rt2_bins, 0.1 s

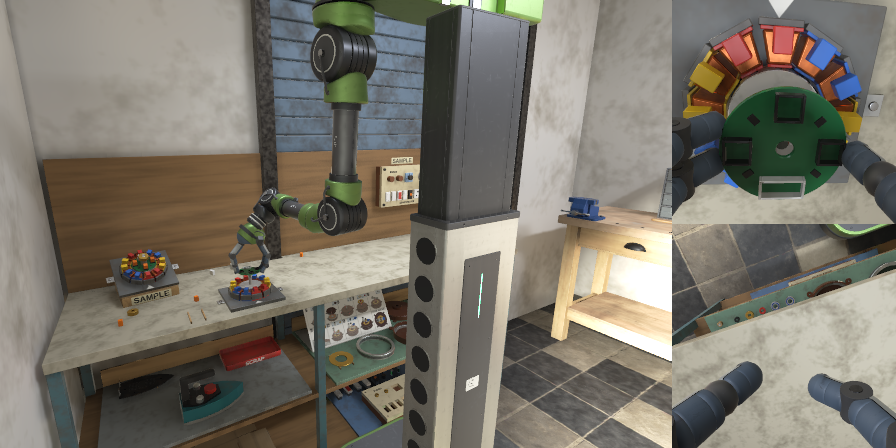R 268 -478 298, 0 0 -100, 24 97 0, 66, tips 0 -21 146, 12 104 128, -12 21 147. L 428 381 99, 0 12 -99, 1 99 12, 65, tips 0 42 145, 12 -41 146, -12 -41 146. Base. Camera -701 689 519, 85 -48 -23, -50 -87 -1

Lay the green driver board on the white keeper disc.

0 128 128 128 128 128 128 122 128 128 128 128 128 128 128 128 128 128 128 126 128 128 128 153 128 128 128 128 128 128 128 128 128 128 128 128
